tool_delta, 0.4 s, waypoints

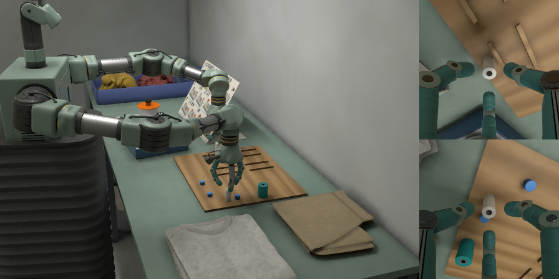R 66 790 1460, 0 100 0, -16 0 99, 43, tips 0 -29 146, 26 15 146, -25 15 147. L 36 789 1852, 0 100 -1, 27 -1 -96, 43, tips 0 29 146, 26 -15 147, -26 -15 146. Base. Camera 866, 0 40 92, 100 0 0

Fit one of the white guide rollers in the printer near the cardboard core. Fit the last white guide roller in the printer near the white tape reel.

R500500525501499490486t500507500i494497500m507496500 L501500525501500500488t500494500i493504500m504502500
